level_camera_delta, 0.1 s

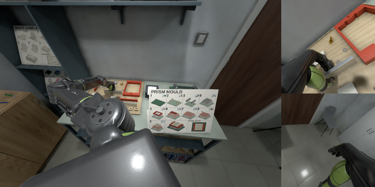R 438 222 -302, 0 100 0, 91 0 42, 96, tips 15 -12 123, 21 106 124, 4 106 125, -13 107 122, -28 104 102. L -264 590 664, 0 100 1, -9 1 -100, 23, tips 15 -28 125, 24 -66 125, 6 -65 125, -10 -40 66, -21 -39 60. Base. Head 66 43. Camera 1434, 0 68 73, 100 0 0

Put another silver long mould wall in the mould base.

R500500500t500500500 L500500500500500500493t500494500i500505500m500504500r500500500l500500500 B500500500
